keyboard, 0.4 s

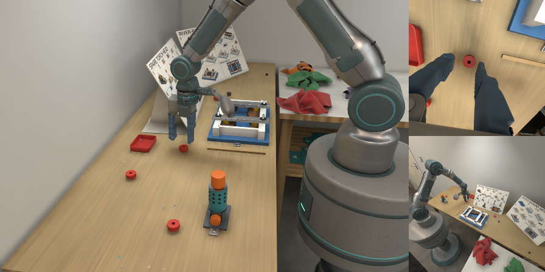R -55 546 988, 1 100 0, 97 -1 -25, 45. Base. Camera 598, 0 48 88, 100 0 0

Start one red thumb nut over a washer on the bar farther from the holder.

> f33
